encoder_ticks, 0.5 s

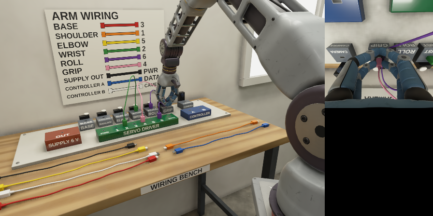R joints 55 46 81 1 39 -97, 707 -588 65, 15 -20 -97, 76 65 -2, 0, tips 18 -4 145, 18 5 145, -18 13 146, -18 -12 146. Torso joints 380. Camera 481 345 376, 24 -91 -34, -97 -24 -4
2674,2574,2969,2057,2487,949,0,18,-4,145,18,5,145,-18,13,146,-18,-12,146,380

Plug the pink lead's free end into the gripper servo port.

2671,2620,2892,2043,2600,959,0,18,22,128,18,-31,117,-18,-28,118,-18,28,118,380
